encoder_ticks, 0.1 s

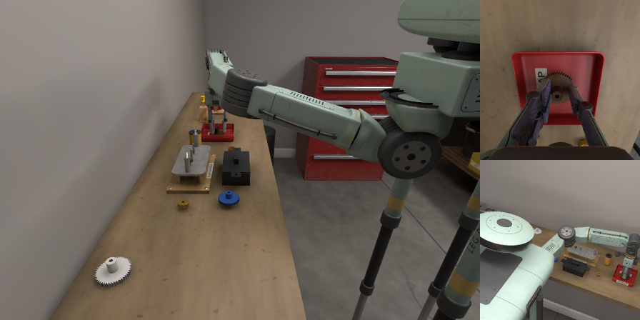R joints 11 104 92 69 -104 -93 9, 652 -453 35, 0 0 -100, -100 0 0, 30. Torso joints 609. Base. Camera 570 534 406, 0 -89 -46, -100 0 1
2178,3229,3092,2838,869,988,2150,30,609,0,0,2048

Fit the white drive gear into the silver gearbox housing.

2179,3238,3092,2834,861,984,2153,30,609,0,0,2048
